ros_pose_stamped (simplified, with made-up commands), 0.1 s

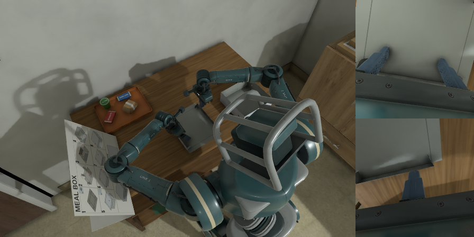R 504 -101 63, 1 1 -100, 100 2 1, 0. L 448 55 15, 1 -42 -91, -100 -2 0, 100. Base. Camera -115 317 1075, 51 -22 -83, -50 -86 -8
right_pose: {position: {x: 0.5035, y: -0.1009, z: 0.0630}, orientation: {x: 0.702, y: 0.712, z: 0.007, w: 0.002}}
right_gripper: {position: 0.0000}
left_pose: {position: {x: 0.4482, y: 0.0553, z: 0.0153}, orientation: {x: 0.698, y: -0.683, z: 0.154, w: 0.151}}
left_gripper: {position: 0.1001}
base: {forward: 0.0000, left: 0.0000, turn_left: 0.000}

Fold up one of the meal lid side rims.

right_pose: {position: {x: 0.4447, y: -0.1108, z: 0.0629}, orientation: {x: 0.702, y: 0.712, z: 0.003, w: -0.001}}
left_pose: {position: {x: 0.4461, y: 0.0556, z: 0.0084}, orientation: {x: 0.696, y: -0.685, z: 0.149, w: 0.153}}
left_gripper: {position: 0.1004}
base: {forward: 0.0000, left: 0.0001, turn_left: 0.000}
